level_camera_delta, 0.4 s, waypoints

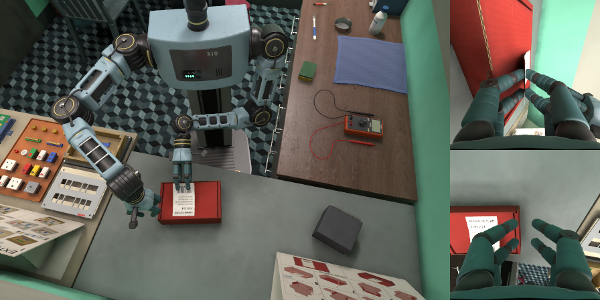R -279 891 267, 0 100 0, -100 0 -2, 21, tips 19 -18 131, 19 18 131, -19 18 131, -19 -18 131. L -176 933 361, 2 41 -91, 1 -91 -41, 0, tips 18 5 131, 19 -6 130, -19 -6 130, -19 5 131. Base. Camera 1834, -3 88 47, 100 3 0

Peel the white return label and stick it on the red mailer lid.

R593527516500500500501t500500500i500500500m500501500r500500500 L501500500500500500501t500490495i500514493m500513494r500484491 B500500500
